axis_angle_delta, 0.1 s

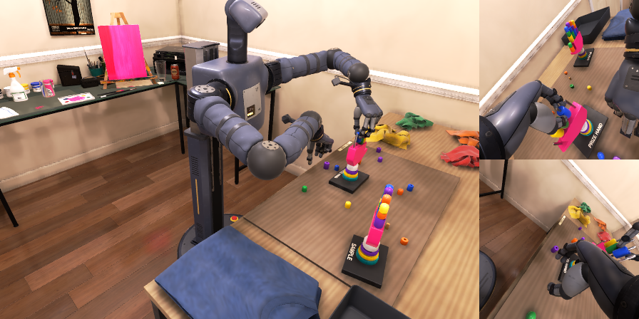R 366 59 894, 1 6 -100, 16 99 6, 52, tips 15 13 124, 24 80 125, 6 80 126, -10 40 66, -22 39 60. L 497 129 1002, 0 -8 -100, -75 66 -5, 15, tips 14 -30 124, 24 -60 126, 7 -60 125, -10 -43 56, -22 -42 51. Base. Camera 627 -922 1458, -45 73 -51, 85 53 1

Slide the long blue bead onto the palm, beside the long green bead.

right position: 0.0 0.0 0.0; gripper: 5.3; thumb: 0.0 0.0 0.0; index: 0.0 -0.1 0.0; middle: 0.0 0.0 0.0; ring: 0.0 0.0 0.0; little: 0.0 0.0 -0.1
left position: -0.1 -0.1 -1.4; rotation: -0.72 -0.48 0.51 0.1; gripper: 0.0; thumb: 0.2 -1.0 -0.3; index: -0.1 0.7 -0.2; middle: 0.0 0.4 -0.2; ring: -0.1 0.0 0.1; little: 0.0 0.0 0.0
